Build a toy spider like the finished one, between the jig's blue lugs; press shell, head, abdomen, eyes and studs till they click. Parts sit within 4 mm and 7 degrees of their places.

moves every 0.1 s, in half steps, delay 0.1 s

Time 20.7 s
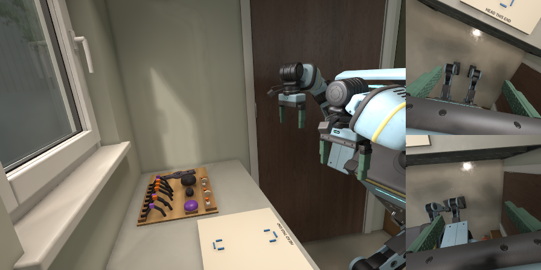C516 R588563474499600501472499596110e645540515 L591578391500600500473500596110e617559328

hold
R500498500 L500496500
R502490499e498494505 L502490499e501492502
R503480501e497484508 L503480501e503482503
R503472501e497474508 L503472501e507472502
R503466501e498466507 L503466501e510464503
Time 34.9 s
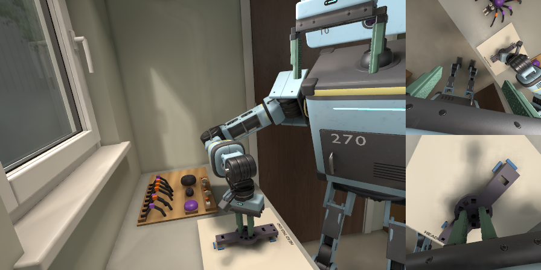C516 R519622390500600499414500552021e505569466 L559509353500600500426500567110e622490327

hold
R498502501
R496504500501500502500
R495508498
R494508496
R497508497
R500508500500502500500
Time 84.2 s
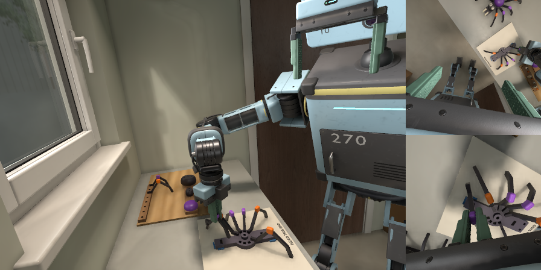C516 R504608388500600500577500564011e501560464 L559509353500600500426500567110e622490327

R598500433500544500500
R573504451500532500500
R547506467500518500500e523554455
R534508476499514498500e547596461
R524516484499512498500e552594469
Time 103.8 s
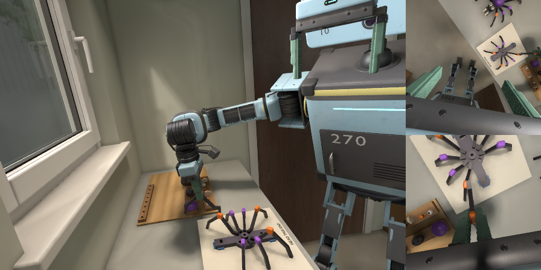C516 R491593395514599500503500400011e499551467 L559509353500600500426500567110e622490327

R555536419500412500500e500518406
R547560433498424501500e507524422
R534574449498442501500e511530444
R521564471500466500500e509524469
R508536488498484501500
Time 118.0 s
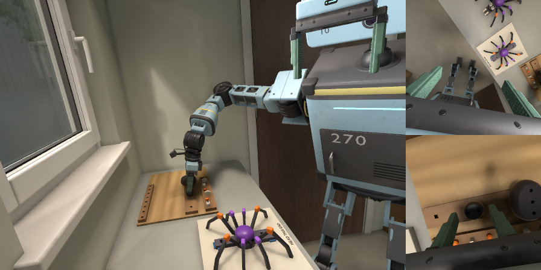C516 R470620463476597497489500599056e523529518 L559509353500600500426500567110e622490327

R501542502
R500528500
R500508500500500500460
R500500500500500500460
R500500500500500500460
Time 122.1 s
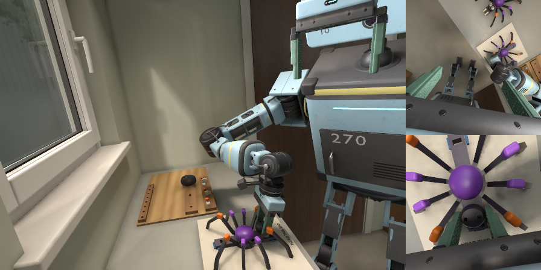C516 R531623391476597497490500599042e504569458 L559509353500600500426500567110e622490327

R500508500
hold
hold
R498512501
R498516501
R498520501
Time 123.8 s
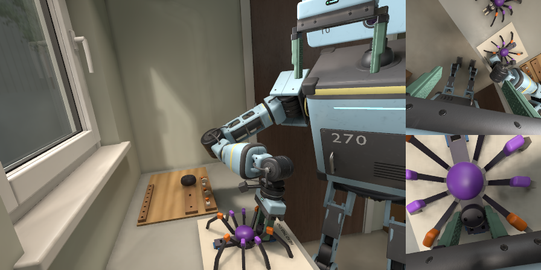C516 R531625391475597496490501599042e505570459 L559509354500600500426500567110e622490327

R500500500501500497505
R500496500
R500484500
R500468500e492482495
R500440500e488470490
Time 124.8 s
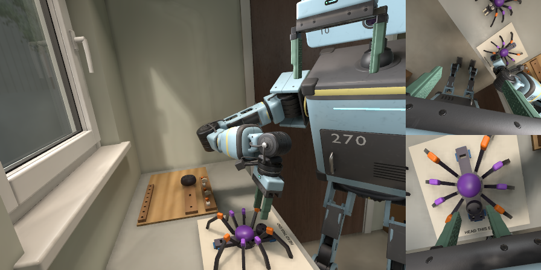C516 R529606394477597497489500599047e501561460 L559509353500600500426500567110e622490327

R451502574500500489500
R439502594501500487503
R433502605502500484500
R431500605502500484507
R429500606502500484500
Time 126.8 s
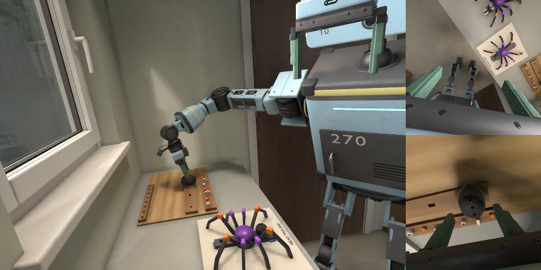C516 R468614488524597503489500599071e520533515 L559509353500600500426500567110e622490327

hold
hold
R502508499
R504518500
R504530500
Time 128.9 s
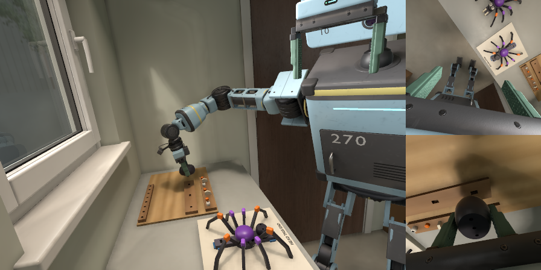C516 R470606483524597503490500599055e522531516 L559509354500600500426500567110e622490327

R532478394
R535494384
R536500381
R536502381
R538500381
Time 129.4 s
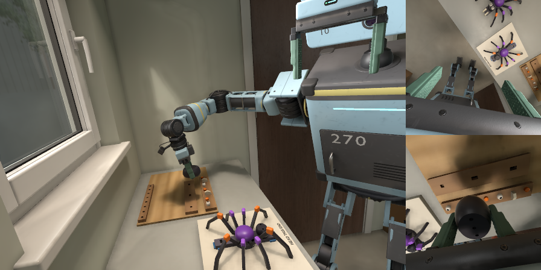C516 R479601453524597503490499599055e514538508 L559509353500600500426500567110e622490327

R538500381e463536441
R537500383e460528430
R537500383e462528422
R538500381e465536415
R536500381e471536406
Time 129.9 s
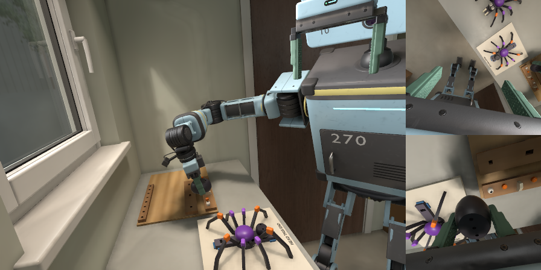C516 R489602420524597503490499599055e504548487 L559509353500600500426500567110e622490327

R536500386e476530404
R533500391e483524406
R530504405498498501500e489520416
R521520432e496518439
R513542461e502520465
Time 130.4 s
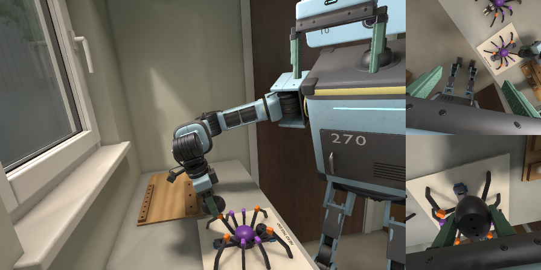C516 R498602391524597503489500599055e500555464 L559509353500600500426500567110e622490327

R507562485
R503574497
R500558500
R498532501
R501514502
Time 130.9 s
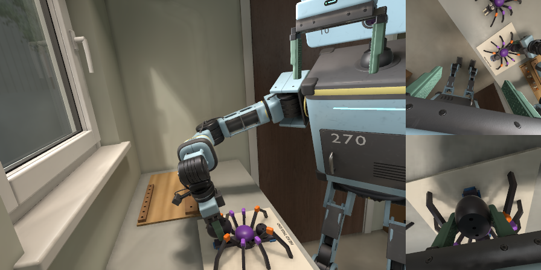C516 R499618388524597503489500599055e501560462 L559509353500600500426500567110e622490327

hold
hold
hold
R500502500
R502506499500502500500
R504510499
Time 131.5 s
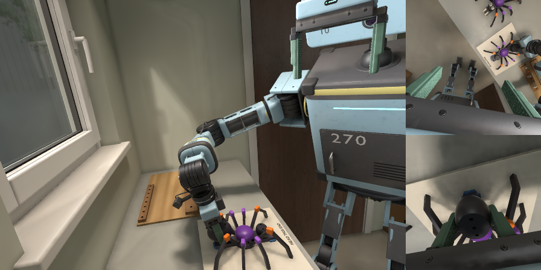C516 R500619388524597502490500599055e501561462 L559509353500600500426500567110e622490327

R502510499
R500508500501500502500
R501508502
R501508502
R500506500
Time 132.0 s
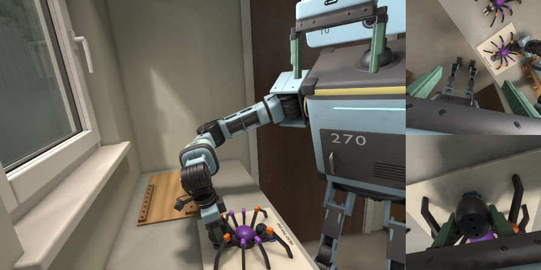C516 R500622388523597503490500599055e502562462 L559509353500600500426500567110e622490327

hold
hold
R500504500
R500510500
R502514499
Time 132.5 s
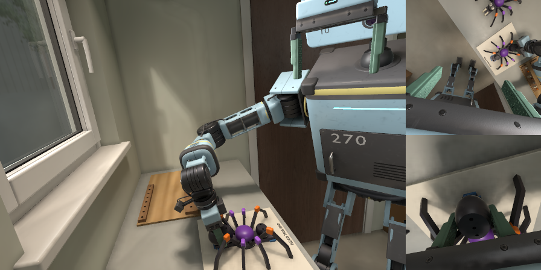C516 R500623388523597503490500599055e502562462 L559509353500600500426500567110e622490327

R502514499
R503520501
R503526501
R503530501
R505534502
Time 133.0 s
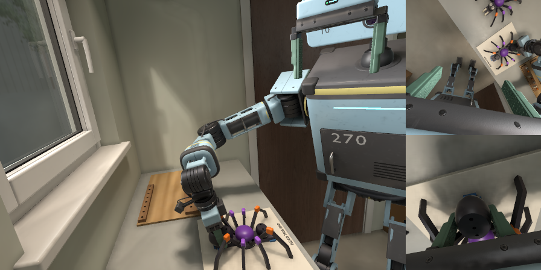C516 R500623388523597503490500599055e502563461 L559509354500600500426500567110e622490327

R505534502
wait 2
R503518501
R500504500500500500510
R500500500500500500505
hold
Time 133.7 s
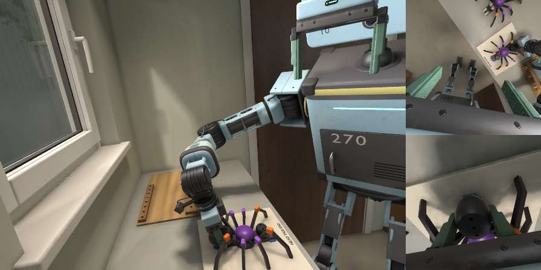C516 R500624388523597503490499599065e502563461 L559510353500600500426500567110e622490327

hold
R500498500
R500488500
R500472500
R500444500e493474503
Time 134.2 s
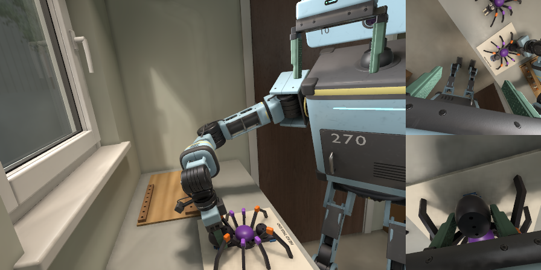C516 R500622388523597503490500599060e502562462 L559509353500600500426500567110e622490327

R499424498e491466504
R498432501
R500456504500498500500
R497480520500490500500
R494494541501480502500
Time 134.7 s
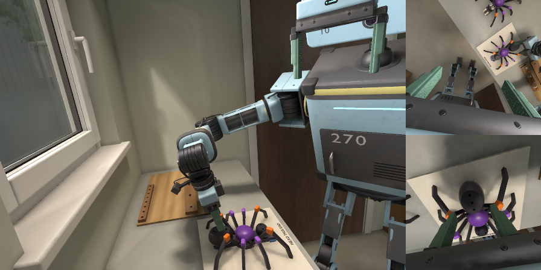C516 R500606389522597503488500599060e500556464 L559509353500600500426500567110e622490327

R489500573500466504500
R485500600496452506496
R482502616496444506500
R482502620497442508490
R481500623495440508500
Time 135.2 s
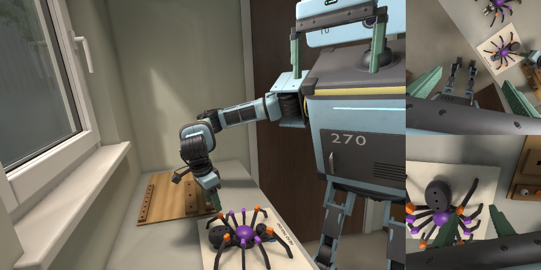C516 R496606414515599508449500586049e504549487 L559509354500600500426500567110e622490327

R480500621494440507491
R482500620493440505500
R482500620493440505491
R482500620493438505500
R484502620493440503500e573440573
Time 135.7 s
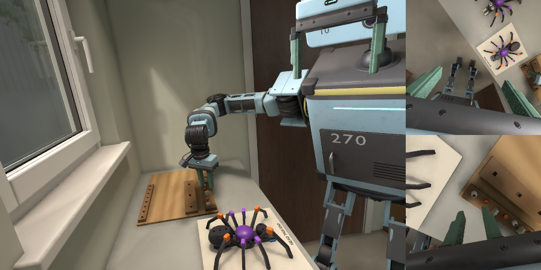C516 R491606447504600507411500545029e520533515 L559509353500600500426500567110e622490327

R485514617492442501500e573450562
R483528612492442501500e562458545
R487550595494452500500e540474527
R490564570494464500500
R495554538496478501500
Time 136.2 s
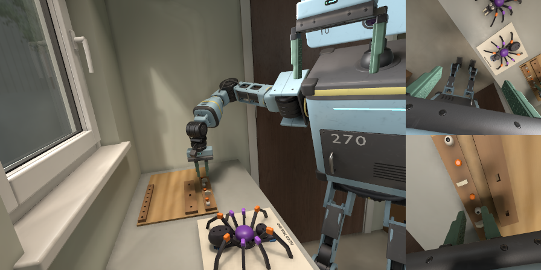C516 R487614476500600501400500496029e533524525 L559509354500600500426500567110e622490327

R498534516
R499514503
R500502500
hold
hold
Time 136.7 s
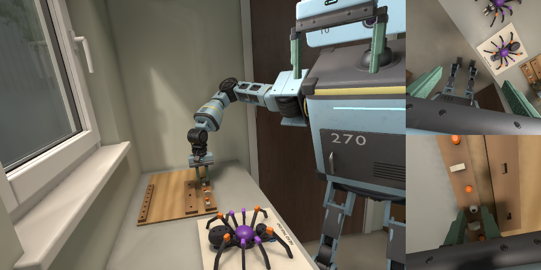C516 R486621480500600500401500490029e533524525 L559509353500600500426500567110e622490327

R500512500
R500522500
R500530500
R500530500
R500520500
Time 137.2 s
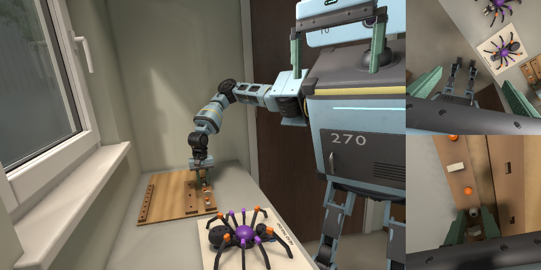C516 R486627480500600500401500490029e530526523 L559509353500600500426500567110e622490327

R500508500500500500472
hold
hold
hold
R500496500
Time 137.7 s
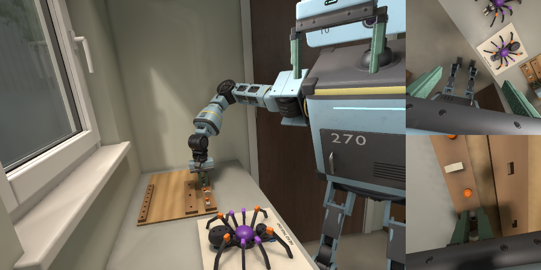C516 R486628480500600500401500490014e530526523 L559509353500600500426500567110e622490327

R500486500
R500468500
R505438492
R512412474e527484515
R527412447e519492510
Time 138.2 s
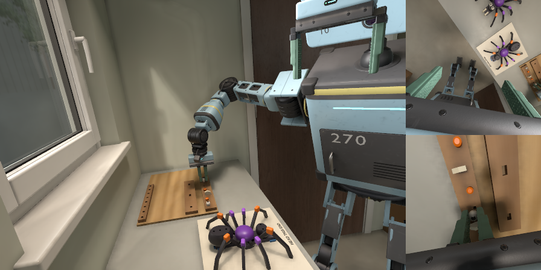C516 R487614477500600500401500489014e534523526 L559509353500600500426500567110e622490327

R542430420e497502497
R551460399e473518485
R557488386499498498500
R561500385
R563500384
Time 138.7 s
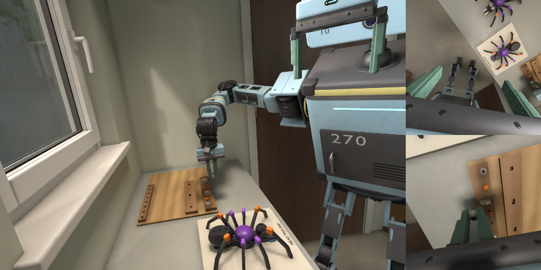C516 R502605450500600500401500489014e526528520 L559509353500600500426500567110e622490327

R563500384
R562500382
R560500383
R561500385e438568382
R561502385e448560368
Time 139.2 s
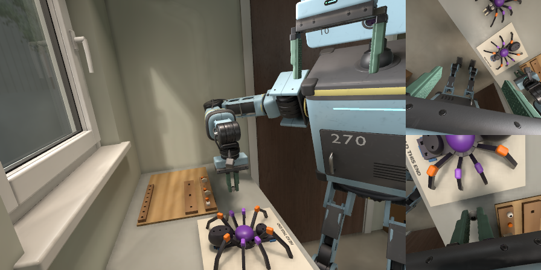C516 R519605418500600500401500489014e506547494 L559509353500600500426500567110e622490327

R558500388
R551502404
R540506425
R526526456
R513544482
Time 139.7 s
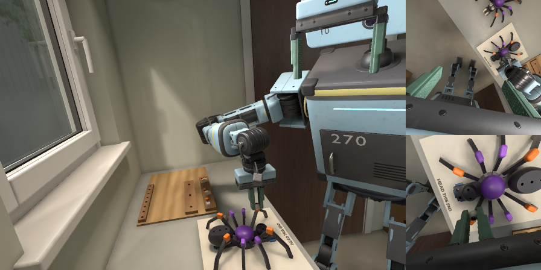C516 R531607395500600500401500489014e501559465 L559509353500600500426500567110e622490327

R505546496
R500534500
R500518500
hold
hold
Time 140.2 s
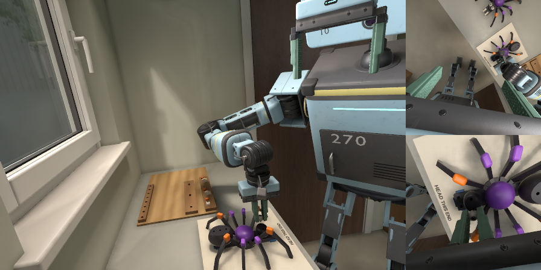C516 R531615394500600500401500489014e502562465 L559509353500600500426500567110e622490327

hold
R498502501
R499506498
R499510498
R500510500
R500510500
R500510500
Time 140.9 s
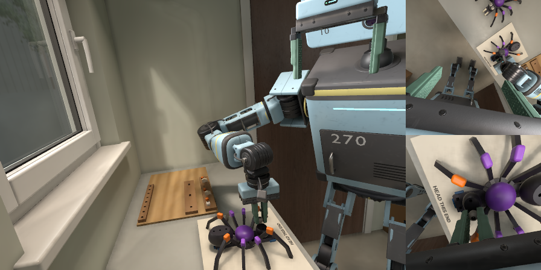C516 R531617394500600500401500489014e502563465 L559509353500600500426500567110e622490327

R500510500
R500510500
R500510500
R500514500
R500516500
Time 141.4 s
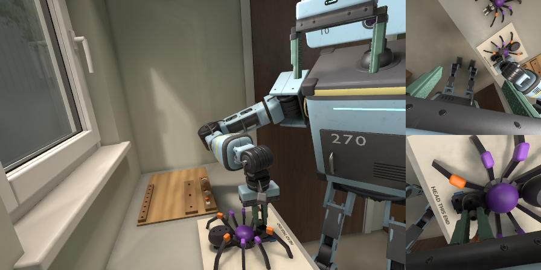C516 R531618394500600499401500489014e502564465 L559509354500600500426500567110e622490327

R500516500502500499500
hold
R499502498500500500500
hold
hold
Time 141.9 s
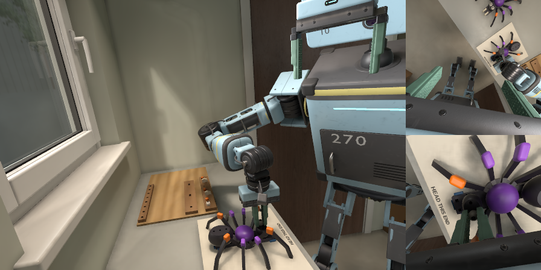C516 R531618394500600500401500489014e502564465 L559510353500600500426500567110e622490327

R500502500
hold
hold
R500500500502500499510
R500496500
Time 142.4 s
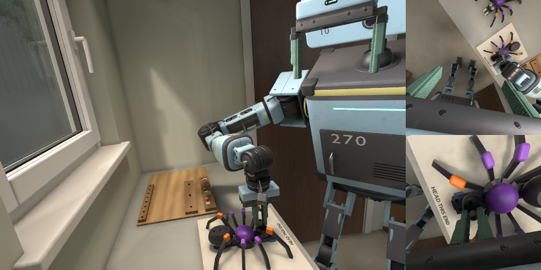C516 R531619394500600500401500489021e502564465 L559509353500600500426500567110e622490327

R500486500
R500472500
R500454500
R498442501
R491458510
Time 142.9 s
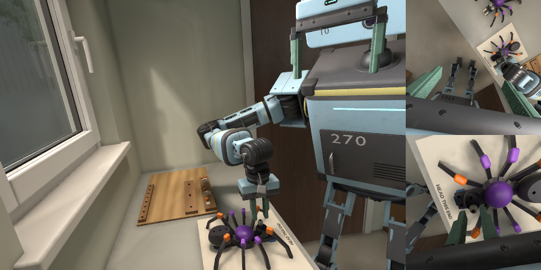C516 R531609394500600500401500489024e501561464 L559509353500600500426500567110e622490327

R481482522
R461494543
R443500564
R430502580
R422502588500500500503
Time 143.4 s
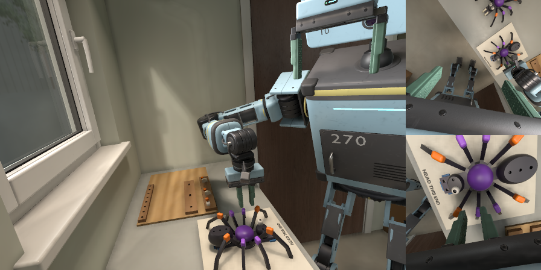C516 R519607408500600500401500489024e503554483 L559509353500600500426500567110e622490327

R419500591
R421502590500500500503
R420512588
R423526585
R439548570
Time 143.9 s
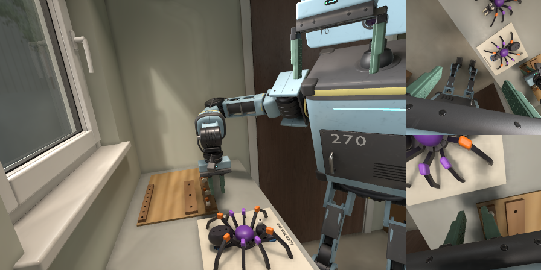C516 R497609433501600500401501489028e513541506 L559509353500600500426500567110e622490327

R455564551
R475554529
R490532512
R499514503
hold
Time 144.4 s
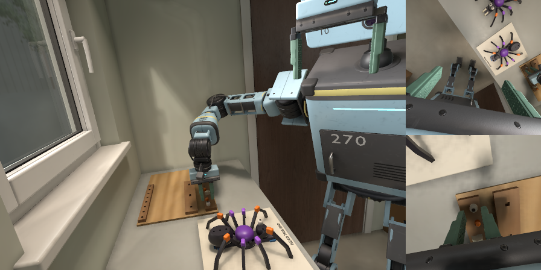C516 R490621440500600500401501489028e514540508 L559509353500600500426500567110e622490327

hold
R500510500500502500500
R500522500
R500530500
R500532500
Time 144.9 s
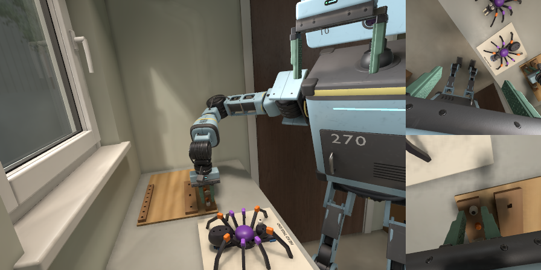C516 R490625440500600500401500490028e514542507 L559509353500600500426500567110e622490327

R502522499
R500506500498500501472
R500500500
hold
hold
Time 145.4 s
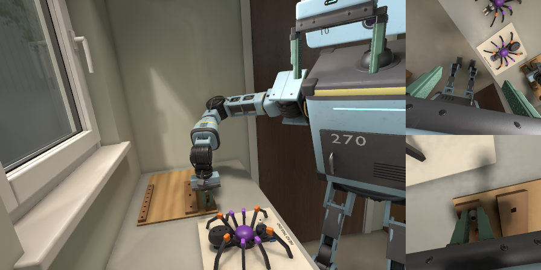C516 R490627440500600500401500489014e514542507 L559509353500600500426500567110e622490327

R500498500
R500490500
R500474500
R503446497
R506422489
R522418472
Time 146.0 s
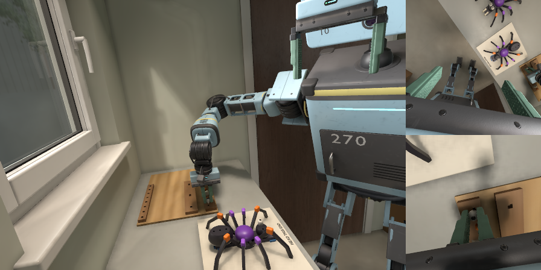C516 R491619440500600499401500490014e515539509 L559509353500600500426500567110e622490327

R539432451
R555460430
R568486414e462536440
R574498408e459546419
R574500408e461550410
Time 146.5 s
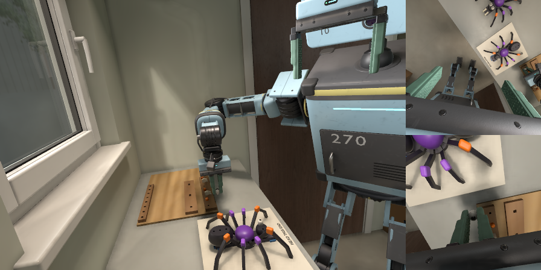C516 R505606422500600500401500490014e507546496 L559509353500600500426500567110e622490327

R578502406e465552398
R575498405500498500500e471544389
R571500411
R567506419
R551522438
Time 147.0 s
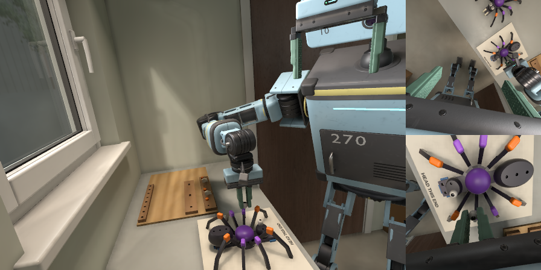C516 R525607397500600500401500489014e501559467 L559509353500600500426500567110e622490327

R534536459
R518536480
R506528493
R502516499
R500504500
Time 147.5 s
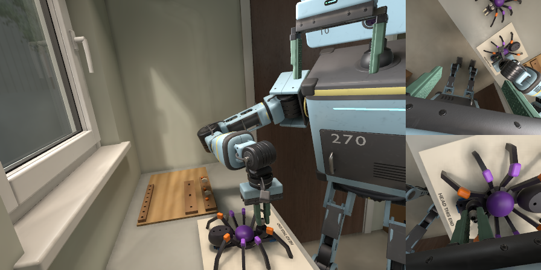C516 R532615389500600500401500489014e502564460 L559509353500600500426500567110e622490327

hold
hold
R500502500
R500508500
R500510500
R500510500
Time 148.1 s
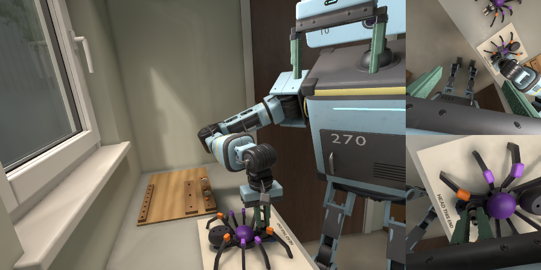C516 R532616389500600500401500489014e502565460 L559509353500600500426500567110e622490327

R500510500
R500510500
R500510500
R500510500
R500510500
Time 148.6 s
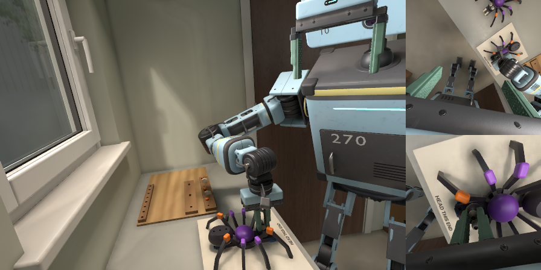C516 R532618389500600500401500489014e503566460 L559509353500600500426500567110e622490327

R500514500
R501518502
hold
R500500500500500500500
hold
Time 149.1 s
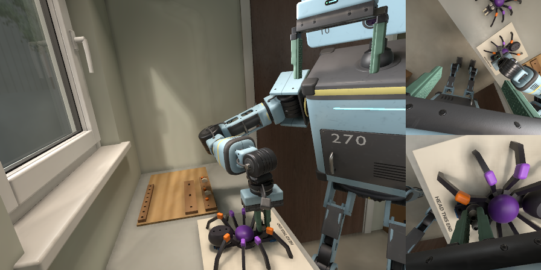C516 R532618389500600500401500489014e503566460 L559509353500600500426500567110e622490327

hold
hold
hold
hold
R498500501500500500510
hold
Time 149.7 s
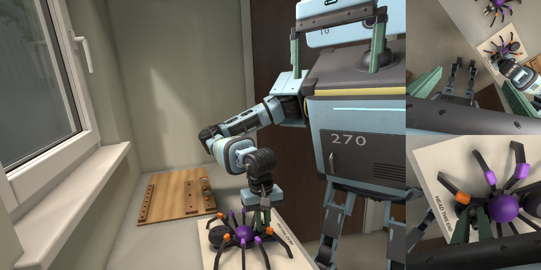C516 R532618389500600500401500489020e503566460 L559509353500600500426500567110e622490327

R499498503
R501484502501500497500
R500468500
R498450501500502500500
R495442508501506502500
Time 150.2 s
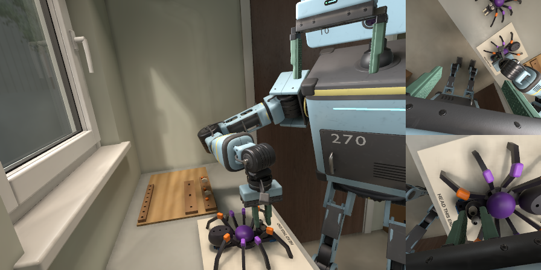C516 R531612389500600500401500489024e502563460 L559509353500600500426500567110e622490327

R482460526500520500500
R465486550500536500500
R448500576500554500500
R434502596502570499500
R428500604502576499500
